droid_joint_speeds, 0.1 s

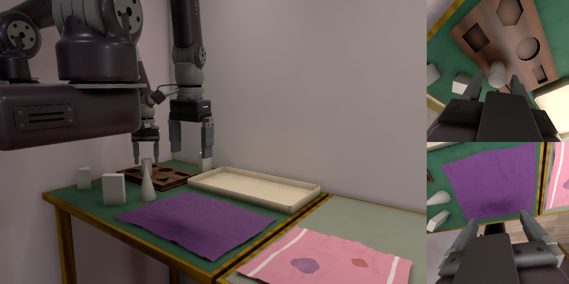R joints -15 21 30 120 0 9 15, 330 -118 194, 0 0 -100, 0 -100 0, 94. L joints 9 56 26 75 0 24 36, 488 256 78, -1 0 -100, 71 -71 -1, 59. Torso joints 817. Base. Camera -225 -650 361, 76 63 -19, 64 -77 0

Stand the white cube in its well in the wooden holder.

[0.00, 0.00, 0.00, 0.00, 0.00, 0.00, 0.00, 0.00, 0.04, -0.39, 0.14, 0.38, 0.00, -0.13, -0.17, 0.37, 0.000, 0.000, 0.000, 0.00]
